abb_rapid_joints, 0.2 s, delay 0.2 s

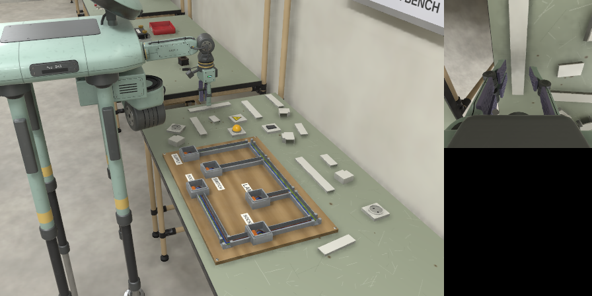R joints -104 99 81 112 -101 -96 -14, 534 332 46, 0 0 -100, 9 -100 0, 42. Torso joints 612. Base. Camera 50 -1383 876, 26 81 -52, 95 -31 0
MoveAbsJ [-103.8,98.7,80.6,111.6,-101.4,-95.6,-14.2], vmax, fine, tool0;
g_MoveTo 41.7;
Set_torso [612.0];
Set_base [0.0,0.0,0.0];

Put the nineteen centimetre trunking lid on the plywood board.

MoveAbsJ [-101.9,96.6,82.8,110.3,-99.1,-94.1,-14.2], vmax, fine, tool0;
g_MoveTo 36.7;
Set_base [-0.2,-0.2,0.0];
